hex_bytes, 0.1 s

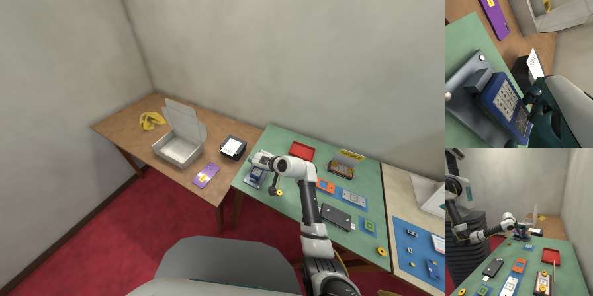R 184 597 414, 26 87 42, -85 0 53, 36, tips 15 12 112, 15 81 113, 6 43 75, -10 40 67, -21 39 59. Base. Camera 629, 0 75 66, 100 0 0

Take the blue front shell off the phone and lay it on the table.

800800800800800800A00800800800800800800800800800800800800800800800800800800
